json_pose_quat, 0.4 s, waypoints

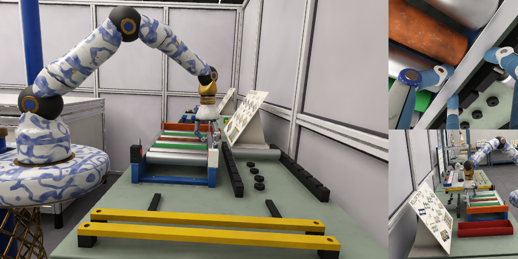R 560 212 67, 6 1 -100, 100 1 6, 55, tips 0 -7 145, 43 25 147, -43 24 147. Base. Camera 535 -666 286, -3 98 -19, 100 4 4
{"arm": {"position": [0.560, 0.212, 0.067], "rotation": [0.017, 0.704, 0.709, 0.023], "gripper": 0.055, "thumb": [0.000, -0.007, 0.145], "index": [0.043, 0.025, 0.147], "middle": [-0.043, 0.024, 0.147]}, "base": [0.000, 0.000, 0.000]}

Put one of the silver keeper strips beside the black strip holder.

{"arm": {"position": [0.561, 0.212, 0.078], "rotation": [0.016, 0.705, 0.709, 0.022], "gripper": 0.041, "thumb": [0.000, -0.002, 0.143], "index": [0.040, 0.018, 0.147], "middle": [-0.040, 0.016, 0.146]}}
